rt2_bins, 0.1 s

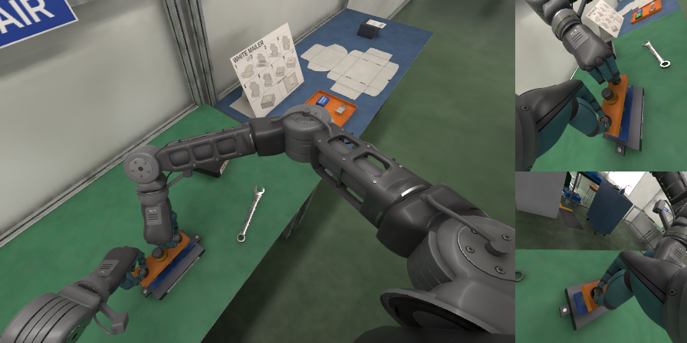R 484 -54 120, 0 0 -100, -69 73 0, 4, tips 14 33 124, 16 59 125, 6 44 69, -10 40 61. L 484 54 120, 1 1 -100, -63 77 0, 4, tips 15 -33 125, 16 -59 125, 6 -44 69, -10 -41 61. Base. Camera 204 -55 701, 35 -43 -83, -78 -63 0

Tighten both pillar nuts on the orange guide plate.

0 127 128 128 129 127 99 255 128 128 128 128 128 128 128 128 128 128 128 128 129 129 128 130 128 101 255 128 128 128 128 128 128 128 128 128 128 128 128 128 128 128
